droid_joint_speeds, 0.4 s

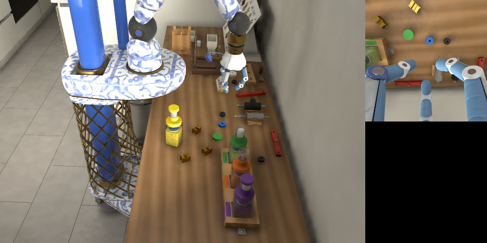R joints 8 19 -19 118 8 46 -92, 409 -159 211, -3 1 -100, 49 87 0, 37, tips 0 -27 147, 23 13 146, -23 13 147. Torso joints 580. Base. Camera 303 -1280 943, -5 77 -63, 100 7 1

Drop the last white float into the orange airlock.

[-0.71, -0.16, -0.06, 0.30, -0.04, -0.17, 1.19, 0.74, 0.000, 0.000, 0.000, 0.000, 0.000, 0.000, 0.000, 0.000, 0.000, 0.000, 0.000, 0.000, 0.000]
